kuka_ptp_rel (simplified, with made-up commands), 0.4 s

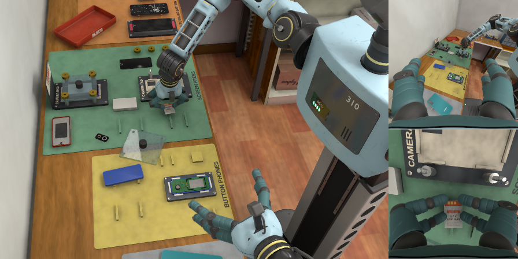R joints 25 94 -65 109 -112 56 37, 312 -497 16, -2 -17 -99, -98 20 -2, 13, tips 19 -15 107, 19 14 106, -19 19 109, -19 -19 109. L joints 44 38 -17 101 -64 83 -128, 467 98 406, -4 -96 -28, -99 0 13, 112, tips 19 66 131, 19 -66 131, -19 -66 131, -19 66 131. Torso joints 785. Base. Camera 745 418 1087, -33 -55 -76, -88 46 5

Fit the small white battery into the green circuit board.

R: PTP_REL {A1 0.72, A2 2.25, A3 0.85, A4 2.40, A5 1.43, A6 1.20, A7 -0.11}
R: GRIP(12.5)
L: PTP_REL {A1 -0.06, A2 0.04, A3 0.05, A4 0.07, A5 0.03, A6 0.00, A7 0.00}
